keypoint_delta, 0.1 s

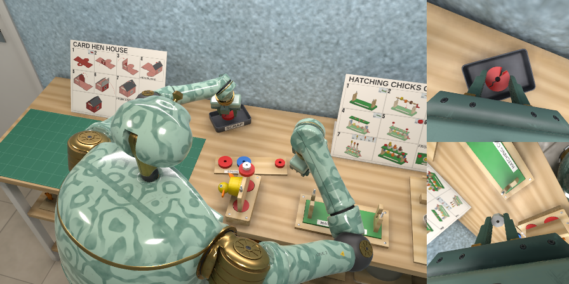R 232 929 775, 17 94 30, -67 34 -67, 25. L 0 1087 1204, 6 93 37, 99 0 -16, 47. Base. Camera 1913, -4 72 69, 100 5 0

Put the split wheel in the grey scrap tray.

R500500500483508483517491516 L499519499492499502512499500 B500500500
